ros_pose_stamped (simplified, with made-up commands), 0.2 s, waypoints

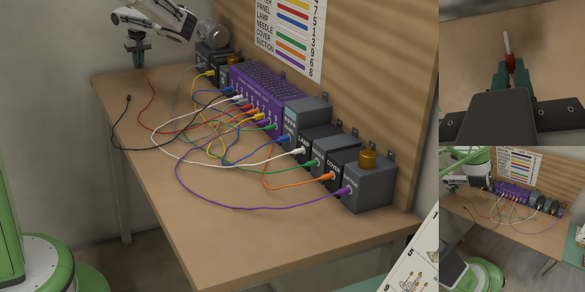R 515 557 889, -1 20 -98, 100 3 0, 12. Base. Camera 121 -1336 1553, 32 82 -48, 93 -37 -2
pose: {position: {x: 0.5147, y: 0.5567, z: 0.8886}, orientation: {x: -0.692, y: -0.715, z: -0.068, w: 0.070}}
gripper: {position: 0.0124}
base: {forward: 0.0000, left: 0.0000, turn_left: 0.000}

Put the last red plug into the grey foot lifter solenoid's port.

pose: {position: {x: 0.5282, y: 0.5284, z: 0.9162}, orientation: {x: -0.752, y: -0.652, z: -0.074, w: 0.064}}
gripper: {position: 0.0000}
base: {forward: 0.0002, left: 0.0001, turn_left: 0.000}
